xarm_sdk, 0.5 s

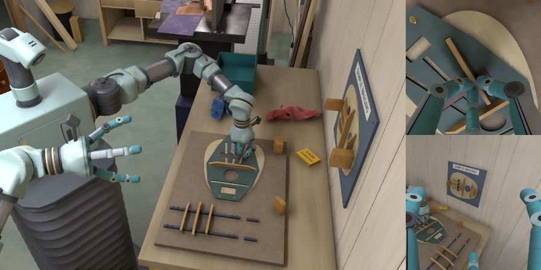R 408 69 460, 46 88 -7, 82 -46 -33, 142, tips 0 -82 147, 71 41 147, -71 41 147. L 324 590 43, 5 3 -100, 89 45 6, 3, tips 0 14 147, 6 -5 146, -6 -5 146. Base. Camera 962 -255 1033, -54 54 -65, 71 71 0
right.set_servo_cartesian([408.1, 69.2, 460.4, -102.2, -70.0, -16.0])
right.set_gripper_position(850)
right.move_thumb(0.0, -81.8, 146.7)
right.move_index(70.7, 40.8, 146.7)
right.move_middle(-70.7, 40.8, 146.7)
left.set_servo_cartesian([323.7, 589.9, 42.6, 176.6, -0.5, 116.7])
left.set_gripper_position(19)
left.move_thumb(0.0, 13.6, 146.9)
left.move_index(6.0, -4.7, 145.8)
left.move_middle(-5.8, -4.8, 145.8)
base.move(0.0, 0.0, 0.0)

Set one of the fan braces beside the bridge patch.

right.set_servo_cartesian([408.2, 69.2, 460.3, -102.3, -70.0, -15.9])
left.set_servo_cartesian([323.3, 589.5, 44.8, 176.6, -0.5, 116.7])
left.set_gripper_position(88)
left.move_thumb(0.0, 20.9, 146.4)
left.move_index(13.3, -8.4, 146.0)
left.move_middle(-13.4, -8.6, 145.9)
